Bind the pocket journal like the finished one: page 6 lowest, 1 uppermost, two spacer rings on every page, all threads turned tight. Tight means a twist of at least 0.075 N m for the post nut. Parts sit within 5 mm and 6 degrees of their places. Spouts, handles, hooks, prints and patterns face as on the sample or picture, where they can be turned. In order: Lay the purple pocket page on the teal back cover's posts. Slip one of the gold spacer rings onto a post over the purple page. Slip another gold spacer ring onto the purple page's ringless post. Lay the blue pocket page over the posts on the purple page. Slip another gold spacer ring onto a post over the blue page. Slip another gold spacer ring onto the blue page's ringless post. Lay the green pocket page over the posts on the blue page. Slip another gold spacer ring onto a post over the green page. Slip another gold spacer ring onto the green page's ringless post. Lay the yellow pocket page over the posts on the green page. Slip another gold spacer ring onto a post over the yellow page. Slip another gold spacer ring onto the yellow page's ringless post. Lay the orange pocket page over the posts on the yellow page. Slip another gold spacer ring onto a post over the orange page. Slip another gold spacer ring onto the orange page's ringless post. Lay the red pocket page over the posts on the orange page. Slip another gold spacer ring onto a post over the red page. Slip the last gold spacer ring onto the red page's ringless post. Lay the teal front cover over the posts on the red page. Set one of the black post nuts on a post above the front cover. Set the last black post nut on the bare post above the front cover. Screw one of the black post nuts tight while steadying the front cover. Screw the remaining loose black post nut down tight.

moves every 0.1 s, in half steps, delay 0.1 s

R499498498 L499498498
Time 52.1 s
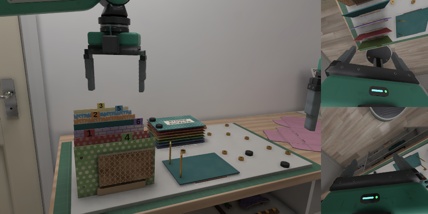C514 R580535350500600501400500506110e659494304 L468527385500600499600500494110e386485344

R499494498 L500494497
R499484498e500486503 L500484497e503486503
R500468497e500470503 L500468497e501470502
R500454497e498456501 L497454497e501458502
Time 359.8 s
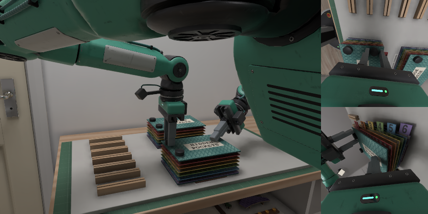C514 R536569415438551440551584519000e658541417 L502570409500600500475500597032e424494363

hold
L500498497500500500497
hold
L500498500500500500497
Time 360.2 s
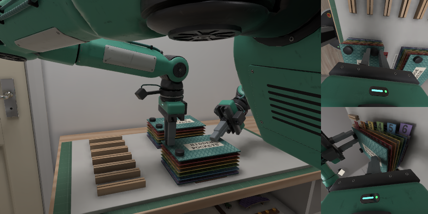C514 R536569415438551440551584519000e658541417 L502570409500600500475500597026e424494363

hold
hold
hold
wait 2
L502498499502526499500
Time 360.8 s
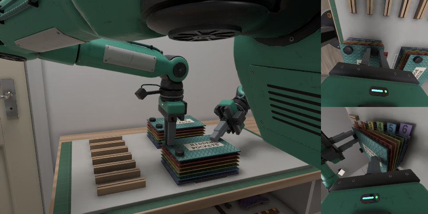C514 R536569415438551440551584519000e658541417 L502570409500600500475500597025e424494363

L502498499500554500500
L502498499501580502500e504484507
L502498499501598502500
L502498499500606500500
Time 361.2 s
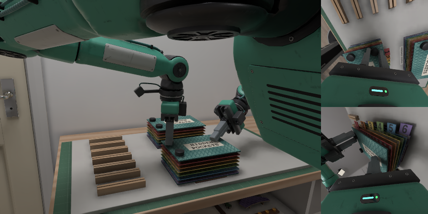C514 R536569415438551440551584519000e658541417 L502570409500600500527500596025e424491364

L500498497498606501500e504482507
L500498497498606501500
L502498499498606501500
L502498499500608500500e507484508
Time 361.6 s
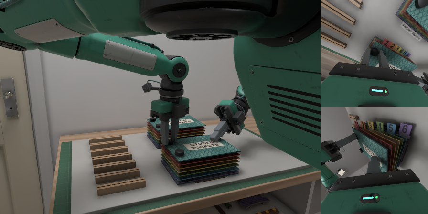C514 R536569415438551440551584519000e658541417 L502570409500600500581500559025e425489365

L502498499500608500500
L502498499498608501500
L500498497500608503500e504482507
L500498497501608502500
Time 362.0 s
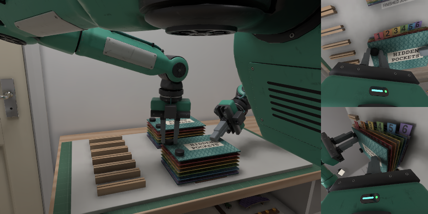C514 R536569415438551440551584519000e658541417 L502570409500600500597500477025e426485366

L502498499498608501500
L500498500498608501500e507486508
L500498500498608501500
L500498500501606502500
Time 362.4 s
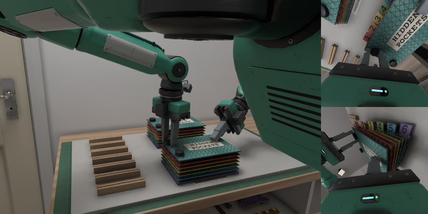C514 R536569415438551440551584519000e658541417 L502570409500600500553500415025e426482367

L502498499501602502500e504488505
L502498499500580500500
L500498497500554500500
L500498497500538500500
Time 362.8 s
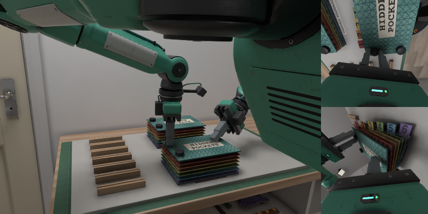C514 R536569415438551440551584519000e658542417 L502570409500600500498500400025e427480367

L500498497500534500500
L502498499500536500500
L502498499501540502500e505490506
L502498499501564502500
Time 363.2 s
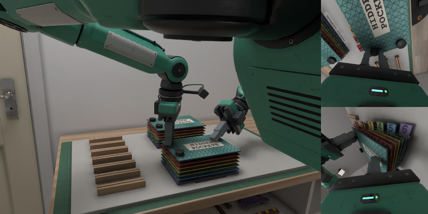C514 R536569415438551440551584519000e658542417 L502570409500600500475500403025e427480367

L502498499498590501500
L500498497498604501500
L500498497500606500500e507486505
L500498497500608500500
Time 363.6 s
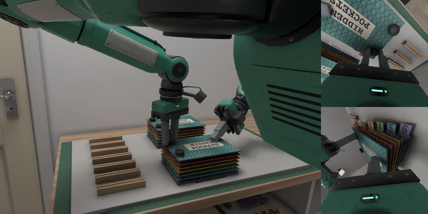C514 R536569415438551440551584519000e658542417 L502570409500600500417500444025e428476368

L502498499498602501500
L502498499498580501500
L500498500500554500500
L500498500500540500500e504490505
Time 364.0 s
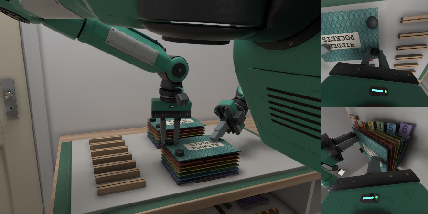C514 R536569415438551440551584519000e658542417 L502570409500600500400500495025e428475369

L499498498501536502500
R502498499500500500500 L502498499500488500500
hold
L500498497
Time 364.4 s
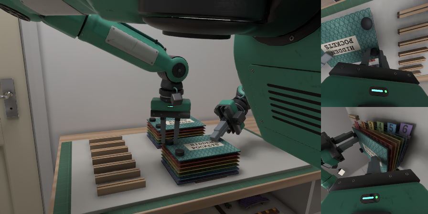C514 R536569415438550440550584518000e658541417 L502570409500600500400500500025e429475369

R500500497
hold
R500502497 L500498497500508500500
R500504497 L500498497500526500500
R500506497 L500498497500538500500
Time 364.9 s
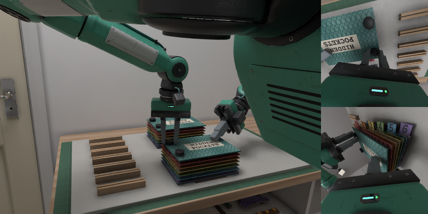C514 R536569415438550440550584519000e658541417 L502570409500600500400500502025e429474369

L500498497500540500500
L500498497500532500500
hold
hold
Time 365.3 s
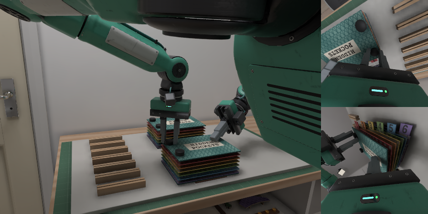C514 R536569415437550440550585519000e658541417 L502570409500600500404500529025e429474369

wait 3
L500500497
hold
hold
L500500497500520500497
L500500497500538500500
L500500497500544500500e503492503
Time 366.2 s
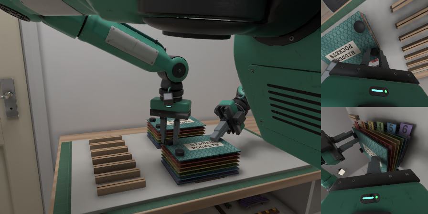C514 R536569415437550440550585519000e658541417 L502570409500600500406500533025e429474369

L500500500500538500500
L500500500500524500500
hold
L502500499
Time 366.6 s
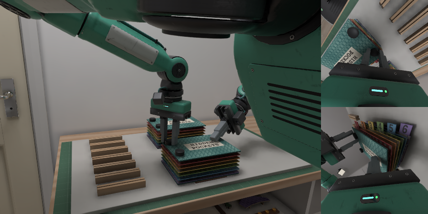C514 R536569415437550440550584519000e658541417 L502570409500600500417500555025e429473370

hold
L502500499500502500511
hold
hold
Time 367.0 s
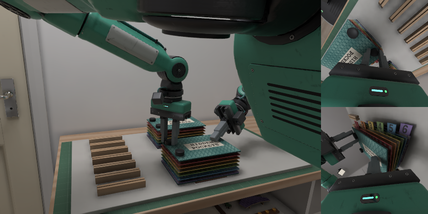C514 R536569415437550440550584519000e658541417 L502570409500600500417500556035e429473370

hold
L499498498500496500500
L499498498500472500500
L499498498502446499500
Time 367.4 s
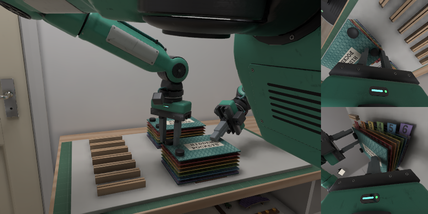C514 R536569415437550440550585519000e658541417 L502570409500600499416500554036e429473370

L502500499502418499500e500506500
L500500497500400500500
L502498499500390500500
L499498498500388500500
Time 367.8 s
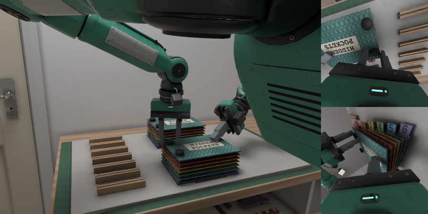C514 R536569415437550440550585519000e658541417 L502570409500600500400500497036e429474369

L500500497500388500500e499512498
L499500498500390500500
L502498499500390500500
L500498500502388499500
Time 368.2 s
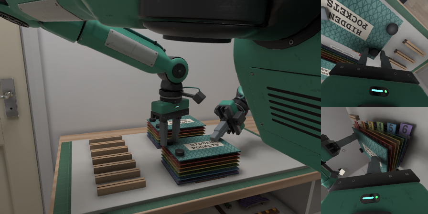C514 R536569415437550440550585518000e658542417 L502570409500600500432500426036e428477368

L499500498502388499500e497512497
L500500497500390500500
L502498499500388500500
L502500499500388500500e499516498
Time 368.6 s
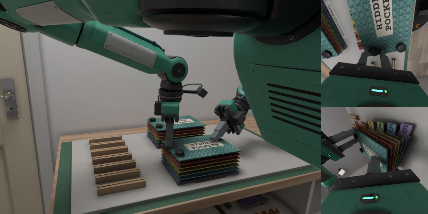C514 R536569415437550440550584519000e658541417 L502570409500600500506500400036e427480367

L499498498500390500500
L499498498500388500500
L500498497502388499500e496512495
L500500497502390499500
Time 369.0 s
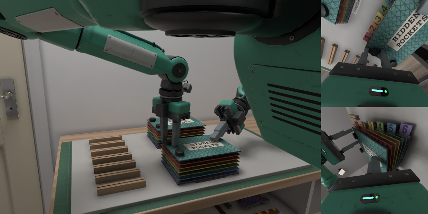C514 R536569415437550440550585519000e658541417 L502570409500600500576500435036e426483366

L502498499500390500500
L500500497499388498500e496514495
L499500498500388500500
L499498498500388500500
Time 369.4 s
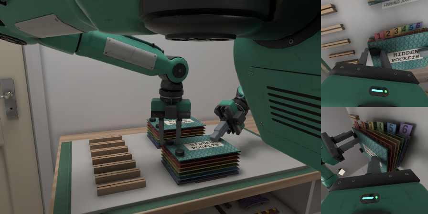C514 R536569415437550440550585518000e658542417 L502570409500600500600500508036e425486366

L502498499502388499500
L502498499502392499500e499516496
L500500497500406500500
L500496500500426500500
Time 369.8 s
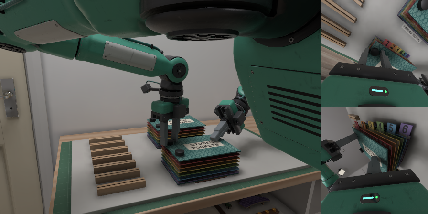C514 R536569415437550440550584519000e658542417 L502570409500600500565500576036e425489364

L500486497500458500500
L502468496502484499500
L505458488500492500500
L507454478500486500500e493472495
